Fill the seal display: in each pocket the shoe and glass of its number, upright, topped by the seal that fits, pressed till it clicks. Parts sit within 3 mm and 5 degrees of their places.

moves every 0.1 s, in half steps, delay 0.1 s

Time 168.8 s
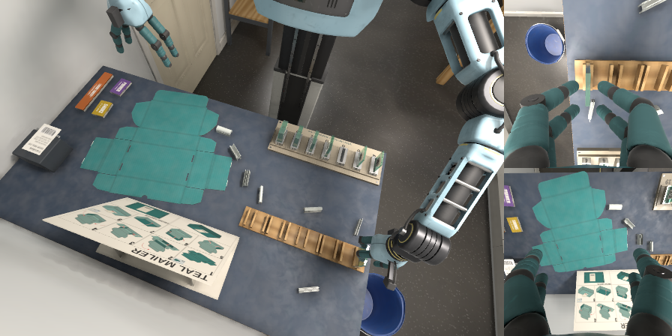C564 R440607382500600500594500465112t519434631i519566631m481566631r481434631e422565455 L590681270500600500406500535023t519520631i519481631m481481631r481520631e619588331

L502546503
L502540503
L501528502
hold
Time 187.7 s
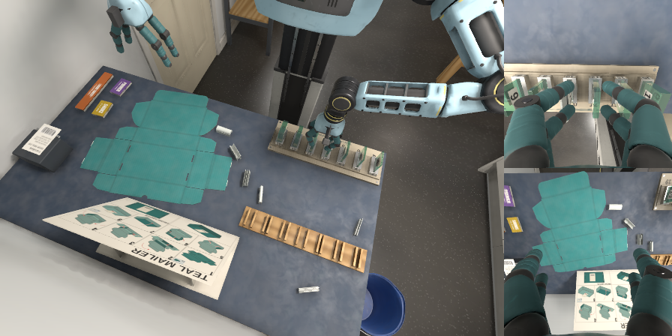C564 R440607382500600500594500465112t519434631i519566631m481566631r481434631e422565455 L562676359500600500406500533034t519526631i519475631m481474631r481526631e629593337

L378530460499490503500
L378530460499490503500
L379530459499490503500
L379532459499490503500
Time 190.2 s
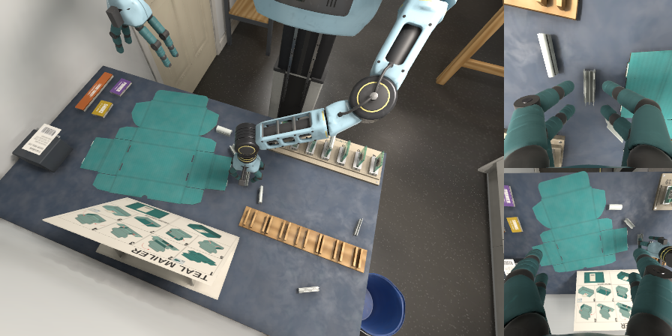C564 R440607382500600500594500465112t519434631i519566631m481566631r481434631e422565455 L502695338500600500402500518034t519526631i519475631m481474631r481526631e572607344

L502544503500496500500
L499542503
L501536502
hold
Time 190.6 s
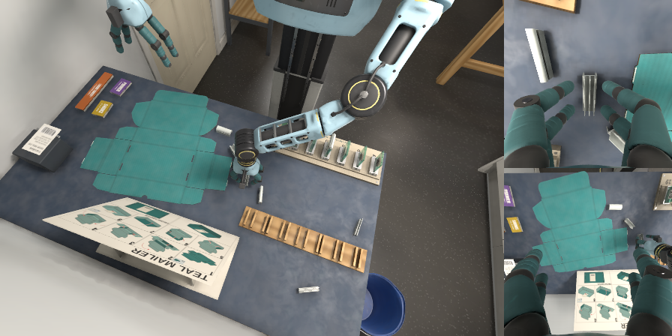C564 R440607382500600500594500465112t519434631i519566631m481566631r481434631e422565455 L502702338500600500401500516034t519526631i519475631m481474631r481526631e569609348

L504508502
hold
Lt500496500i500504500m500505500r500496500
hold
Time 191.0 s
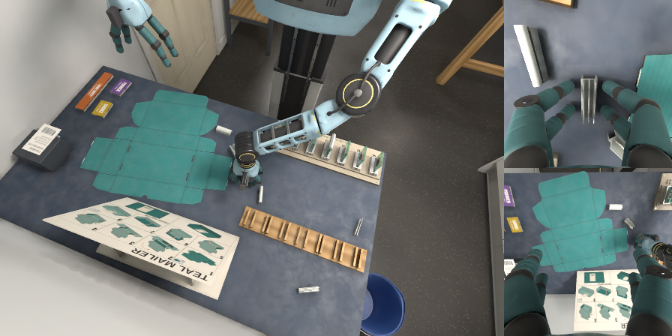C564 R440607382500600500594500465112t519434631i519566631m481566631r481434631e422565455 L502705338500600500401500516034t519526631i519475631m481474631r481526631e567610350

Lt500496500i500504500m500505500
Lt500496500i500504500m500505500r500496500
Lt500496500i500504500m500505500
Lt500496500i500504500m500505500r500496500
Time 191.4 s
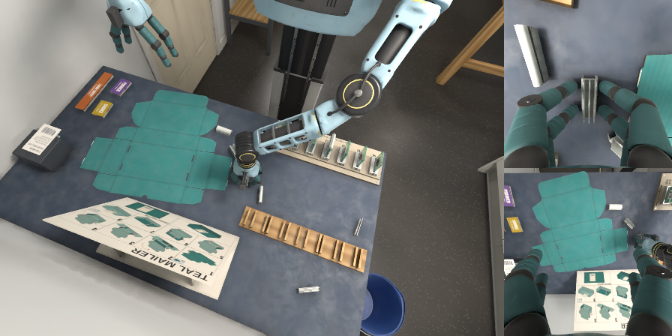C564 R440607382500600500594500465112t519434631i519566631m481566631r481434631e422565455 L502705338500600500401500516025t519521631i519479631m481480631r481522630e567610350

Lt500496500i500504500m500505500
Lt500496500i500504500m500505500r500496500
Lt500501500i500502500m500501500
Lt500495498i500508497m500509497r500492498
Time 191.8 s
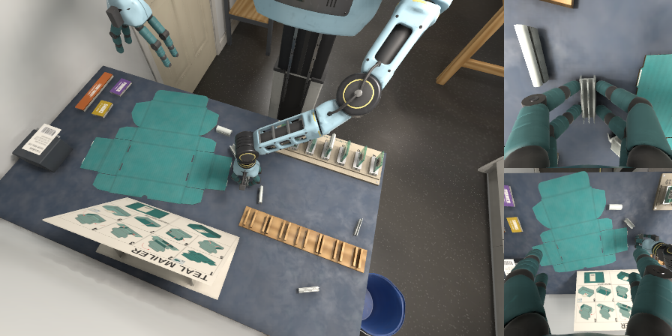C564 R440607382500600500594500465112t519434631i519566631m481566631r481434631e422565455 L502705338500600500401500516018t519517631i519483631m481484631r481518631e567610350

Lt500485493i500524489m500524488r500477490
Lt500475487i500535478m500536476r500465479
L503496501t500474486i500537476m500538474r500463476
L504478502t500475487
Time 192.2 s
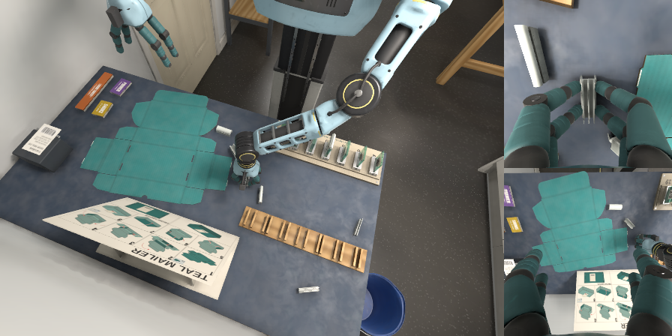C564 R440607382500600500594500465112t519434631i519566631m481566631r481434631e422565455 L502705338500600500401500516014t519515630i519485630m481486631r481516630e567610350

L507458505
L523444519500502500500
L544442532500504500500
L568442551500508500500
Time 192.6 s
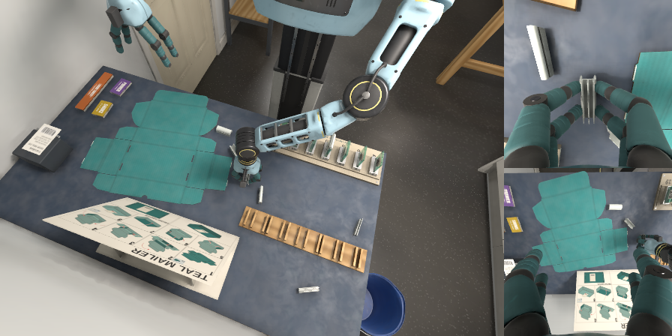C564 R440607382500600500594500465112t519434631i519566631m481566631r481434631e422565455 L503699339500600500401500516013t519515629i519485630m481487630r481516630e571609346

L586442566502510499500
L597442573502512499500
L600442578502512499500
L600442578501514497500
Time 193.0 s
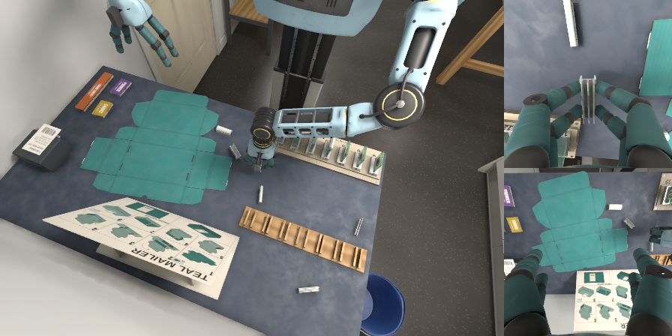C564 R440607382500600500594500465112t519434631i519566631m481566631r481434631e422565455 L516689349499600499402499522013t519515629i519485630m481487630r481516630e586606337

L600444578501514497500
L603454579502514496500
L604464581503512498500
L600478578502510496500
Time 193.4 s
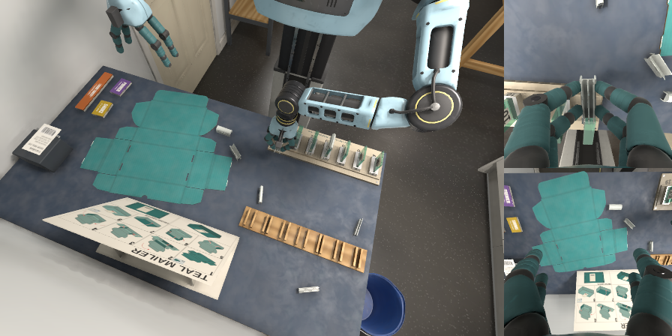C564 R440607382500600500594500465112t519434631i519566631m481566631r481434631e422565455 L533680362499600499404499529013t519515629i519485630m481487630r481516630e601602334

L588488569501510497500
L567506552
L542518533
L523518517
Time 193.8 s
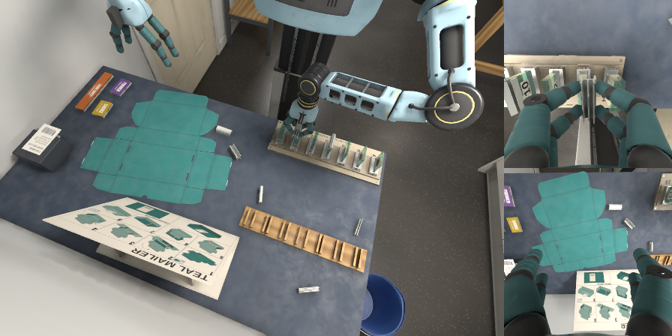C564 R440607382500600500594500465112t519434631i519566631m481566631r481434631e422565455 L548677374499600499406500535013t519515629i519485630m481487630r481516630e610602335

L511510507502500499500
hold
hold
hold
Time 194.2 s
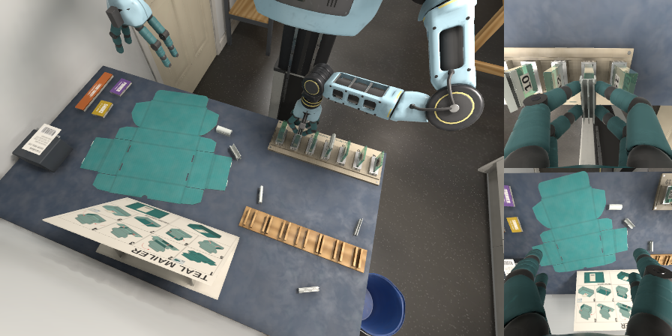C564 R440607382500600500594500465112t519434631i519566631m481566631r481434631e422565455 L550679376500600500406500535013t519515629i519485630m481487630r481516630e612603336

L502504499499504498500
L502510499501508497500
L502514499
L502514499
L503514501t499476488r500463476
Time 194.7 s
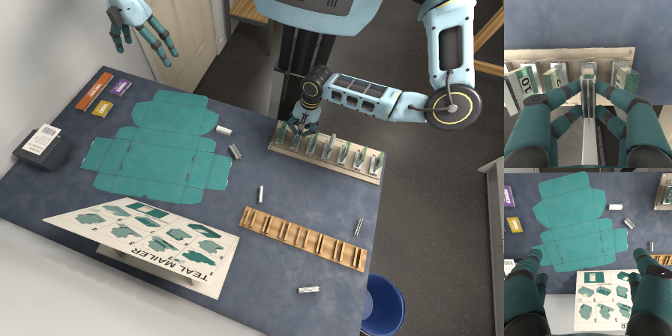C564 R440607382500600500594500465112t519434631i519566631m481566631r481434631e422565455 L550681376501600500408501538013t519515629i519485630m481487630r481516630e611603336

L503516501
hold
hold
hold
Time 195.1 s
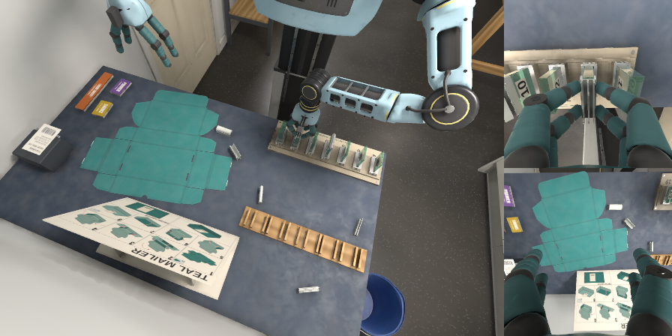C564 R440607382500600500594500465112t519434631i519566631m481566631r481434631e422565455 L550683375501600500408501538013t518515630i519485630m481487630r481516630e611604336

hold
L503506501
L504512502
L504516502
L504518502
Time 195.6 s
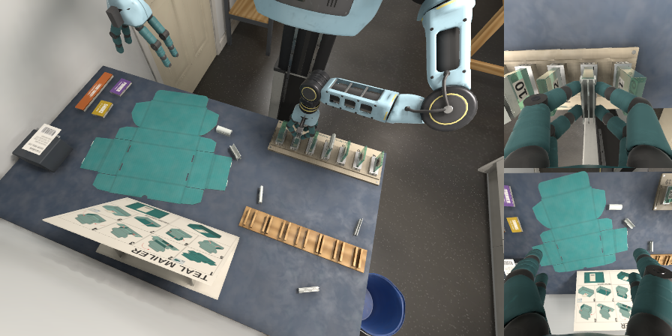C564 R440607382500600500594500465112t519434631i519566631m481566631r481434631e422565455 L550685376501600501408501538013t518515629i519485630m481487630r481516630e611605337

L504520502
L505522501
hold
hold
hold
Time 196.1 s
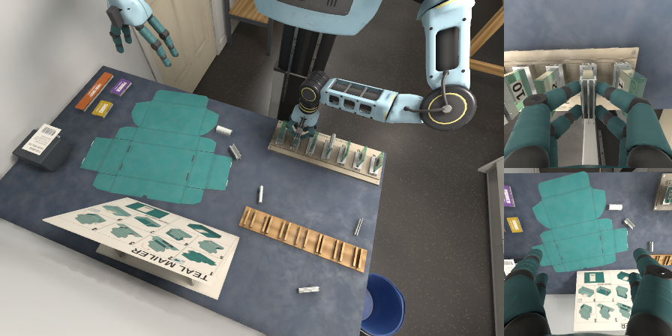C564 R440607382500600500594500465112t519434631i519566631m481566631r481434631e422565455 L550685376501600500408501538013t518515629i519486630m481487630r481516630e611605337

L505522501
L507524500
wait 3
L506516499
L504508500
L503504498
L503500498t500481491i500529484m500530483r500471484
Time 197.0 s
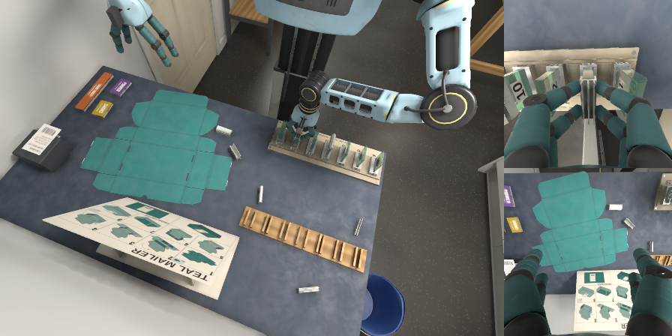C564 R440607382500600500594500465112t519434631i519566631m481566631r481434631e422565455 L550685376501600500408501538013t518515629i519486630m481487630r481516630e611605337

Lt500493498i500511496m500511496r500490496
Lt500501500i500499500m500499500r500501500
Lt500503500i500497500m500497500r500503500
Lt500505500i500496500m500495500r500504500
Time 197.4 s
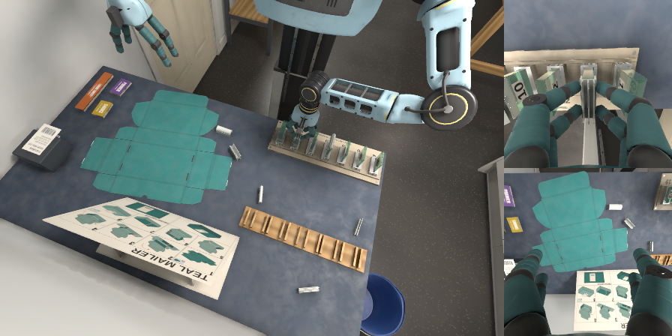C564 R440607382500600500594500465112t519434631i519566631m481566631r481434631e422565455 L550685375501600501408501538017t518517630i519484630m481485631r481518630e611605337

hold
Lt500502500
Lr500501500
L504496502t500501500i500497500m500497500r500501500
L504480502t500502501m500496500r500502501
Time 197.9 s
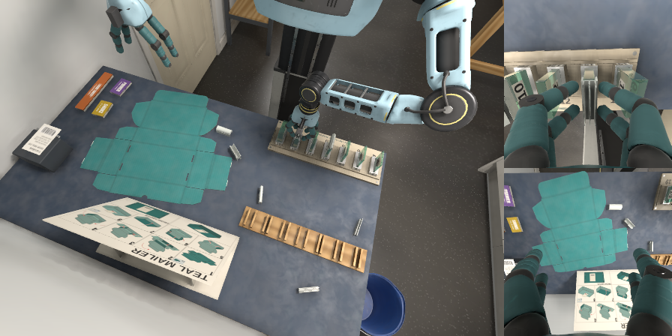C564 R440607382500600500594500465112t519434631i519566631m481566631r481434631e422565455 L550685375501600500408501538024t518520630i519481630m481481631r481521630e611605337

L502462499t500504501i500495501m500495500r500504501e499482487
L496450493498500501500t500504501m500496500
L490450483499498503500
L476464463499494503500i500498500
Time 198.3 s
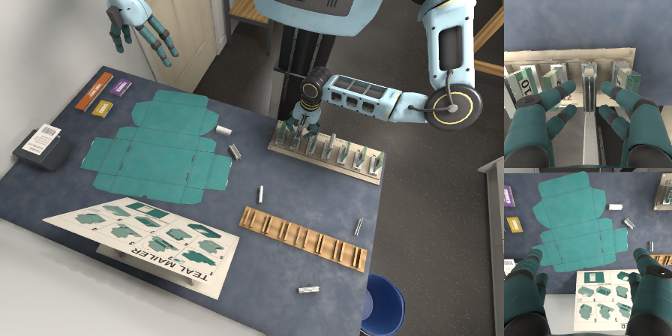C564 R440607382500600500594500465112t519434631i519566631m481566631r481434631e422565455 L550680375501600500408501538031t518524631i519476631m481476631r481524631e611602335

L462482441501492502500r500501500
L447500420500488500500
L439512406500486500500
L436524401498484501500
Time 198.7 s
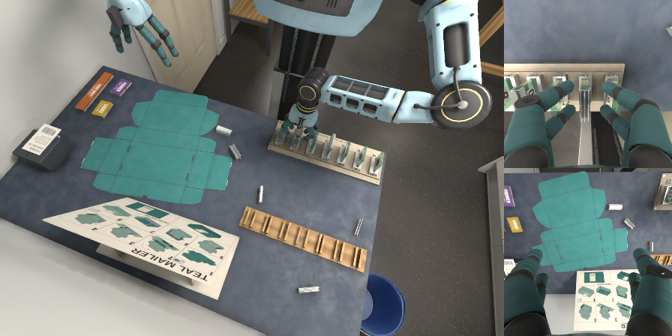C564 R440607382500600500594500465112t519434631i519566631m481566631r481434631e422566455 L544676366500600500406500535034t518525631i519475631m481475631r481525631e610599333

L435532399498484501500
L436538401498484501500
L434540402499484503500
L435540403499482503500
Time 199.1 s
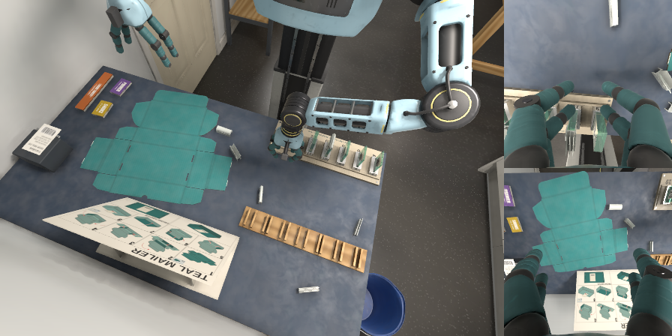C564 R440607382500600500594500465112t519434631i519566631m481566631r481434631e422566455 L533681349501600500403501525034t518525631i519474631m481475631r481525631e602599332

L435540403499484503500
L440538408498486501500
L447538415497488502500
L460538438
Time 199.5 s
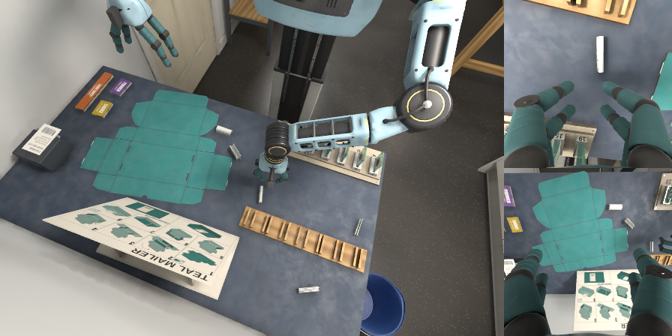C564 R440607382500600500594500465112t519434631i519566631m481566631r481434631e422566455 L521688332501600501401501516034t518525631i519474631m481475631r481525631e591602334

L476536458
L489524481
L498512492
hold
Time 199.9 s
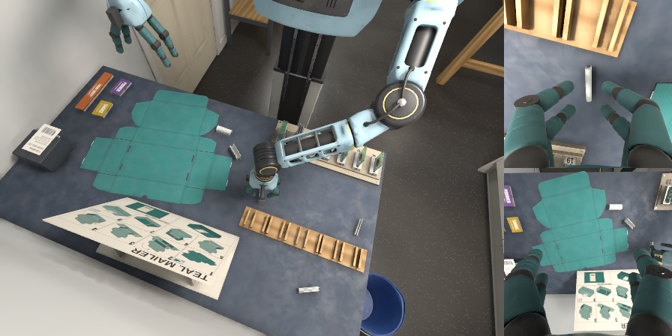C564 R440607382500600500594500465112t519434631i519566631m481566631r481434631e422566455 L515694323500600501401500512034t518525631i519474631m481475631r481525631e582604337

hold
hold
L504512502500498500500t500496500i500504500m500504500r500496500
L504526502t500493498i500511497m500511497r500489497
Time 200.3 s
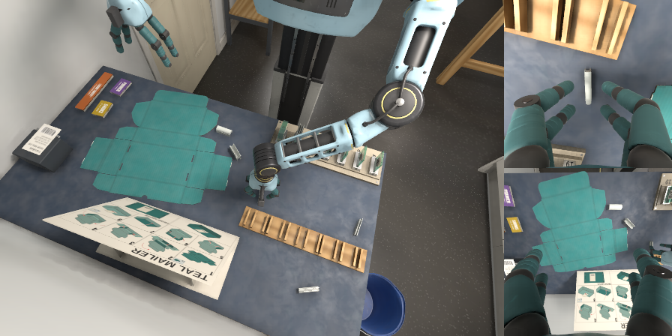C564 R440607382500600500594500465112t519434631i519566631m481566631r481434631e422566455 L515694323500600500401500513034t518525631i519475631m481475631r481525631e582604337

L504540502500496500500t501497500i500504500m500504500r500496500
L503546501t500492497i500513496m500512496r500488496
L503544501t500501501i500500501m500499501r500501501
L503534501i500497501m500497501r500503501
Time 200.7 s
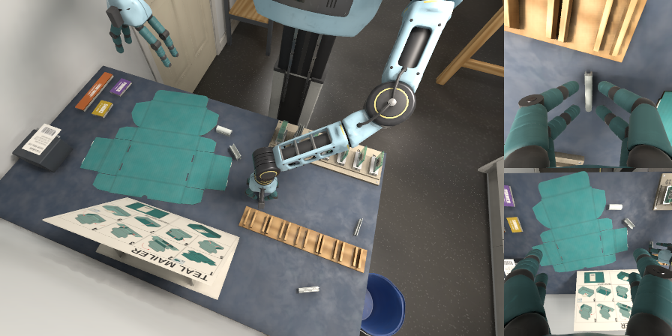C564 R440607382500600500594500465112t519434631i519566631m481566631r481434631e422566455 L515700323500600500401500511021t519519630i519482630m481482630r481518630e579607340

L503520501m500494502
hold
hold
Lt500495500i500504500m500504500r500496500
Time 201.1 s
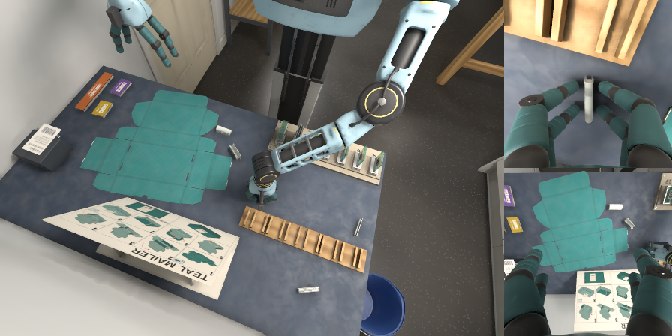C564 R440607382500600500594500465112t519434631i519566631m481566631r481434631e422566455 L515705323500600500401500511024t518521631i519480631m481480631r481520631e577609342

hold
Lt500495500
Lt500495500i500504500m500504500r500496500
Lt500495500i500504500m500504500r500496500
